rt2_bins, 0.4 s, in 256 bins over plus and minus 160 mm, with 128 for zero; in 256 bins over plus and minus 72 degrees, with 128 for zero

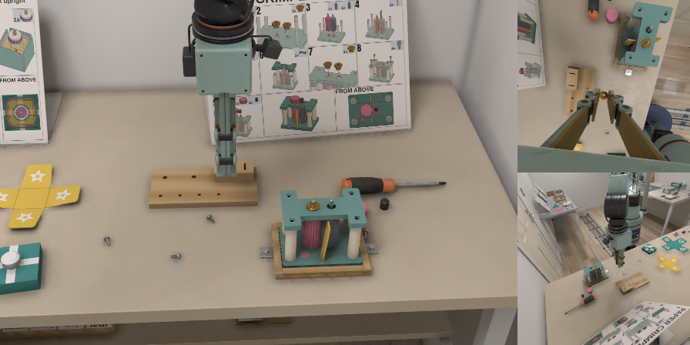R 606 -496 143, 1 2 -100, -100 0 -1, 21. Base. Camera -322 -510 869, 77 -3 -63, -5 -100 0

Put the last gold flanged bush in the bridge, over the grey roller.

0 94 59 145 128 128 128 236 128 128 128
